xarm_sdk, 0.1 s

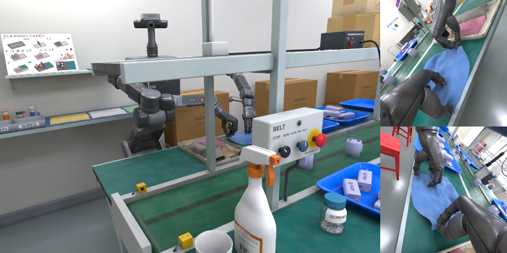R 435 238 33, 1 2 -100, 53 85 2, 0, tips 16 31 124, 22 44 124, 7 45 124, -10 43 56, -22 41 51. L 390 398 16, 1 -1 -100, -83 56 -1, 50, tips 15 -14 125, 24 -80 126, 7 -79 126, -10 -40 66, -21 -40 59. Base. Camera 1482 -620 461, -83 49 -27, 51 86 -5
right.set_servo_cartesian([435.5, 238.4, 32.7, 178.6, -0.2, 148.1])
right.set_gripper_position(0)
right.move_thumb(15.6, 30.9, 124.2)
right.move_index(22.5, 44.4, 123.6)
right.move_middle(7.2, 45.1, 124.4)
right.move_ring(-10.0, 42.6, 56.1)
right.move_little(-21.6, 41.4, 51.0)
left.set_servo_cartesian([389.6, 397.7, 15.5, -179.2, -0.3, -123.9])
left.set_gripper_position(447)
left.move_thumb(15.1, -13.9, 124.7)
left.move_index(24.2, -79.7, 125.8)
left.move_middle(6.6, -79.0, 125.6)
left.move_ring(-10.1, -40.4, 66.1)
left.move_little(-21.2, -39.5, 59.1)
base.move(0.0, 0.0, 0.0)

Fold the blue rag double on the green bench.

right.set_servo_cartesian([435.4, 237.8, 33.1, 178.6, -0.1, 148.1])
right.move_thumb(16.5, 47.6, 118.7)
right.move_index(21.3, 39.1, 120.8)
right.move_middle(5.2, 39.2, 120.6)
right.move_ring(-10.2, 42.8, 55.9)
right.move_little(-21.2, 41.4, 51.0)
left.set_servo_cartesian([389.3, 397.7, 12.1, -179.2, -0.2, -124.0])
left.set_gripper_position(442)
left.move_thumb(14.9, -14.5, 124.7)
left.move_index(24.1, -79.8, 125.8)
left.move_middle(6.6, -79.1, 125.6)
left.move_ring(-10.1, -40.4, 65.6)
left.move_little(-20.9, -39.6, 59.2)
